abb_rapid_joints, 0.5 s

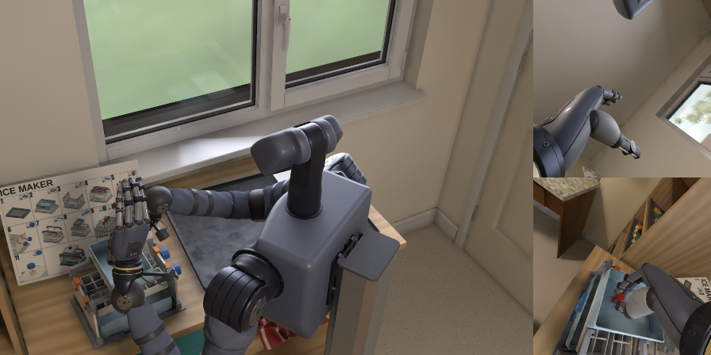R joints 44 7 -51 94 39 -78 4, 517 83 209, 0 1 -100, 58 81 1, 8, tips 14 33 124, 24 55 125, 5 58 125, -10 43 56, -22 41 51. L joints 1 14 7 138 -26 30 51, 393 168 589, 73 -49 47, 56 4 -83, 96, tips 15 12 123, 21 -106 124, 4 -106 125, -13 -107 122, -28 -104 102. Torso joints 813. Base. Camera -402 930 1532, 39 -66 -64, -85 -53 3
T_ROB_R: MoveAbsJ [44.1,7.3,-50.6,94.2,38.8,-77.6,4.3], vmax, fine, tool0;
T_ROB_R: g_MoveTo 8.2;
T_ROB_R: Set_thumb [14.2,33.3,124.1];
T_ROB_R: Set_index [24.0,55.3,125.5];
T_ROB_R: Set_middle [5.3,57.7,124.8];
T_ROB_R: Set_ring [-10.3,42.8,55.6];
T_ROB_R: Set_little [-21.9,41.4,50.7];
T_ROB_L: MoveAbsJ [1.3,14.1,6.8,137.8,-26.3,30.2,51.3], vmax, fine, tool0;
T_ROB_L: g_MoveTo 96.0;
T_ROB_L: Set_thumb [15.1,12.0,123.1];
T_ROB_L: Set_index [21.1,-105.7,124.2];
T_ROB_L: Set_middle [4.0,-106.2,125.3];
T_ROB_L: Set_ring [-12.5,-106.9,121.6];
T_ROB_L: Set_little [-28.1,-104.4,102.2];
Set_torso [813.0];
Set_base [0.0,0.0,0.0];

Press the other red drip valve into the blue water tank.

T_ROB_R: MoveAbsJ [43.1,7.5,-50.9,93.6,38.5,-76.1,3.7], vmax, fine, tool0;
T_ROB_R: g_MoveTo 0.0;
T_ROB_R: Set_thumb [17.1,53.2,117.2];
T_ROB_R: Set_index [21.4,44.3,120.9];
T_ROB_R: Set_middle [5.3,49.6,121.1];
T_ROB_R: Set_ring [-10.6,42.3,56.0];
T_ROB_R: Set_little [-21.5,41.4,50.8];
Set_base [-0.1,-0.2,0.0];
